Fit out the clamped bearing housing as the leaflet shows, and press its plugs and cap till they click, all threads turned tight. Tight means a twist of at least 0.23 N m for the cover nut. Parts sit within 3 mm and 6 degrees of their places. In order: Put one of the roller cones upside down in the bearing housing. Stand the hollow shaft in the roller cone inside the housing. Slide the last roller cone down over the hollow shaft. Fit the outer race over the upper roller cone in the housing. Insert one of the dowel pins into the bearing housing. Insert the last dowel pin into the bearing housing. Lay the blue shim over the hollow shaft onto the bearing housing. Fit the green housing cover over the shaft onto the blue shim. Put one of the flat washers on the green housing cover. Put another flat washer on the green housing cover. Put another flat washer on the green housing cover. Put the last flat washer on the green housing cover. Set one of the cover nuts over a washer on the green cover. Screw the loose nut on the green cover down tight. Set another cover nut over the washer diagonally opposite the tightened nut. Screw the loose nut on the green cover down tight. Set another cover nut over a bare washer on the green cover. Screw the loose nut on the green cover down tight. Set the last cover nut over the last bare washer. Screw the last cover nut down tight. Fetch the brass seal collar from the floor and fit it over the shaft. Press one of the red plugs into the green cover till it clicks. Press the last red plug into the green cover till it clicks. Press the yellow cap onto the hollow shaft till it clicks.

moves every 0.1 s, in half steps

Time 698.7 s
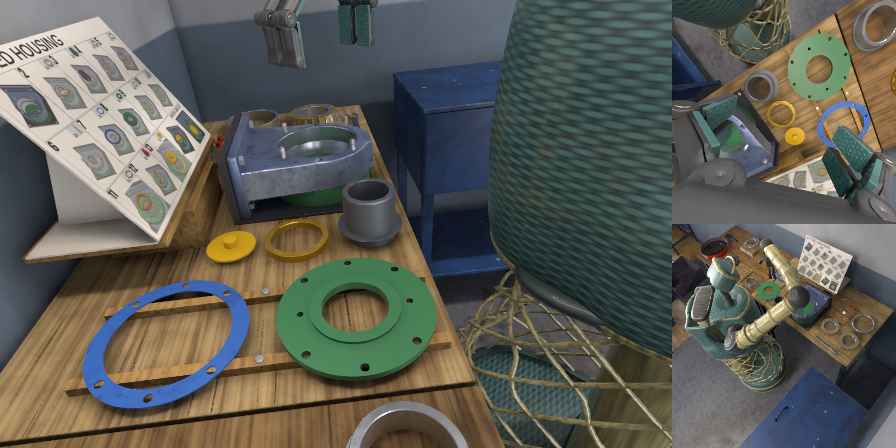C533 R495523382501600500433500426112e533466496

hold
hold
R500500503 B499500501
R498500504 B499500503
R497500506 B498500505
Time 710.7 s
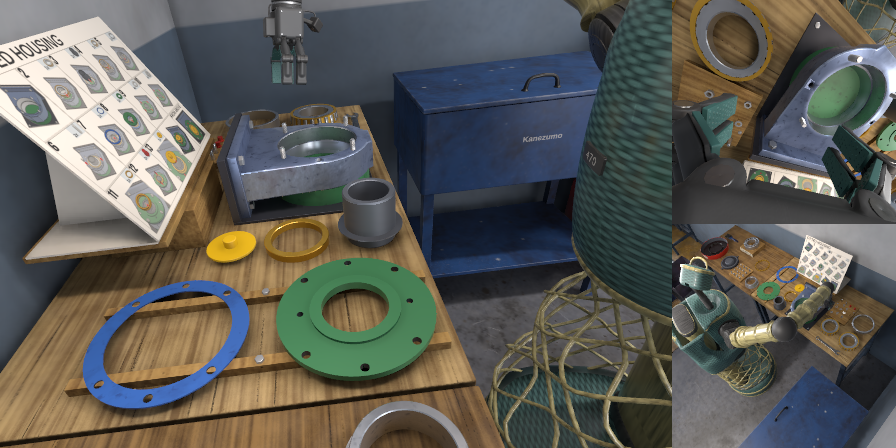C533 R469557486491597479529482406112e583454525

R516544675529530484500e505524523
R522536643526524487500e503520519
R520524601520518490500e501512510
R513514561514512492500e498506504
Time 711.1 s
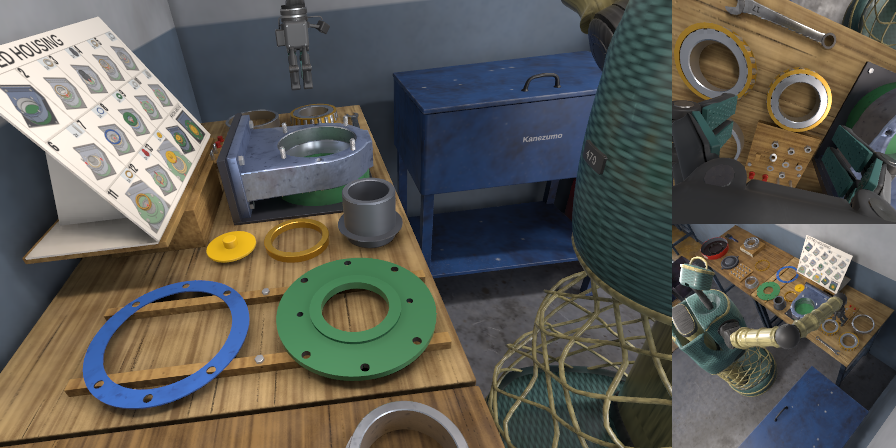C533 R473566518499600496510497401112e584460530

R506504524
R501500504
hold
hold
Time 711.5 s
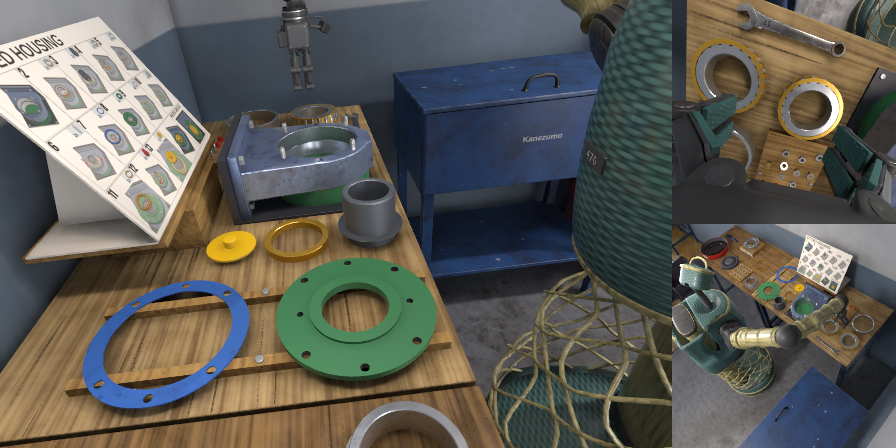C533 R474567521500600500508500400112e584460530

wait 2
R500498497
hold
R500498497
hold
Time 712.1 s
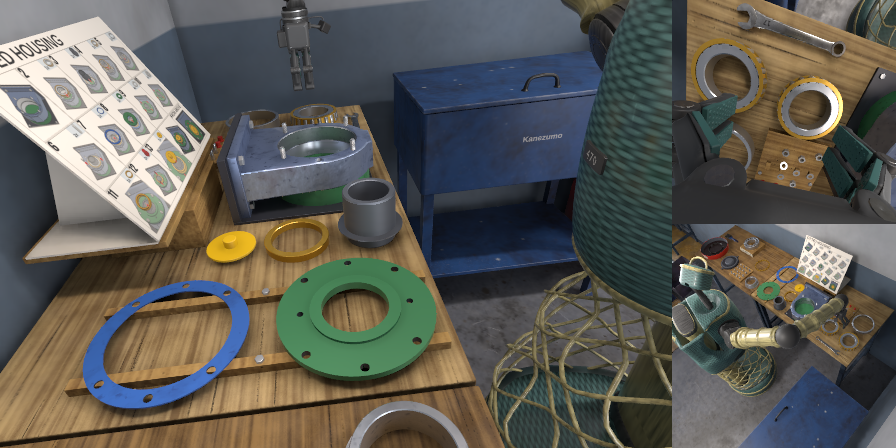C533 R474566521500600500508500400112e584460530

hold
R500514497500500500460
R500530497500502500460
R500544497500502500460
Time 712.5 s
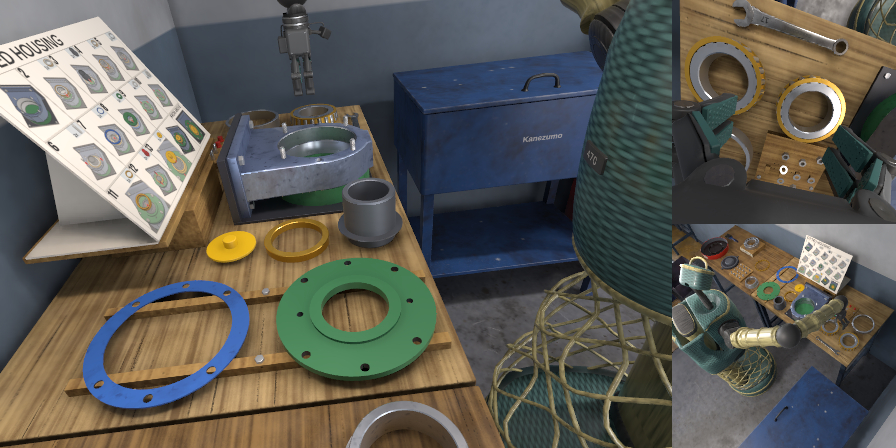C533 R474571521500600500507500400112e582461530

R502548496
R502550496e487518507
R500548497501500501460e486520508
R500548497501500501475
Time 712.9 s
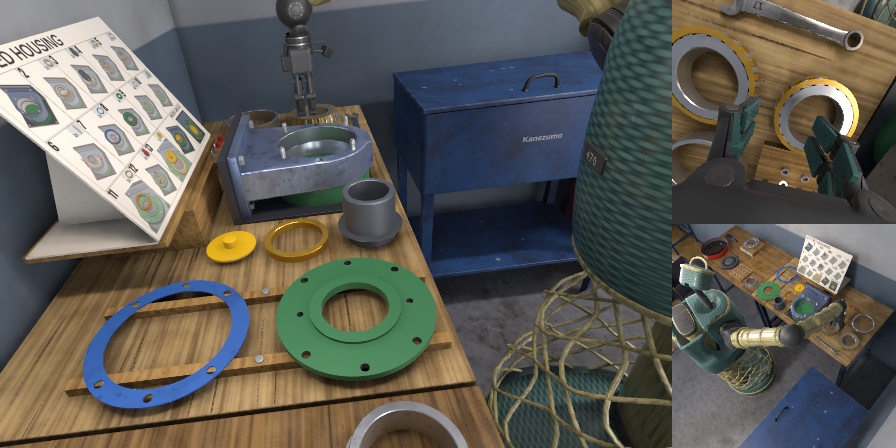C533 R474582520500600500507500400061e579464531

R500548497
R499548499
R500548500
R500544500e486522508
